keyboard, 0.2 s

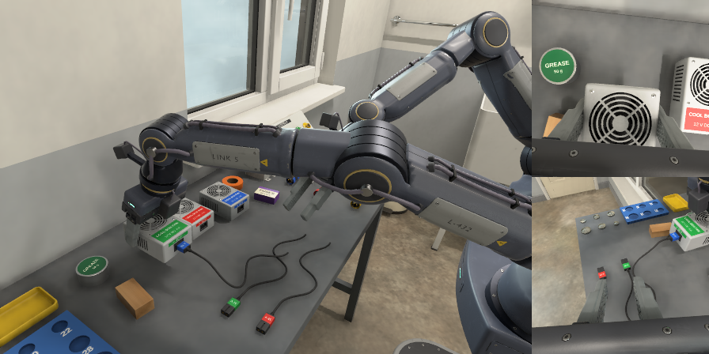R 80 347 521, -58 57 -57, -70 0 71, 32. L -206 429 545, -28 95 17, 53 0 85, 75. Camera 508, 3 48 88, 100 -6 0

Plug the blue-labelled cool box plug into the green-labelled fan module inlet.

L> a5 f28 w4 e2 x17
